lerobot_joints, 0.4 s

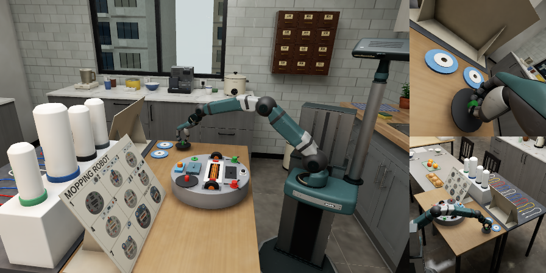R joints 86 42 65 36 0, 126 -716 904, 0 0 -100, 7 -100 0, 10, tips 15 34 124, 23 59 125, 6 58 125. Torso joints 473. Base. Camera 1246 125 1495, -79 -49 -37, -53 85 2
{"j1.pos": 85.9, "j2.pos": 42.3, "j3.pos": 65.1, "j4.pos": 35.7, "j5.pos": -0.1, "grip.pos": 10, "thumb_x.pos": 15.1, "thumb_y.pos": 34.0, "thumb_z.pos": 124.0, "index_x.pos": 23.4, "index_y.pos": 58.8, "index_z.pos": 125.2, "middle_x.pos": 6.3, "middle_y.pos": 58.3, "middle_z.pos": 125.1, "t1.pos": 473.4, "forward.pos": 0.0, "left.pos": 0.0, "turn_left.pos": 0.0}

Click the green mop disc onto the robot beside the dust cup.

{"j1.pos": 81.2, "j2.pos": 33.8, "j3.pos": 69.2, "j4.pos": 40.0, "j5.pos": 0.1, "grip.pos": 0, "thumb_x.pos": 17.5, "thumb_y.pos": 51.7, "thumb_z.pos": 117.8, "index_x.pos": 21.8, "index_y.pos": 50.5, "index_z.pos": 122.2, "middle_x.pos": 5.5, "middle_y.pos": 50.6, "middle_z.pos": 121.8, "t1.pos": 473.4, "forward.pos": 0.0, "left.pos": 0.0, "turn_left.pos": 0.0}
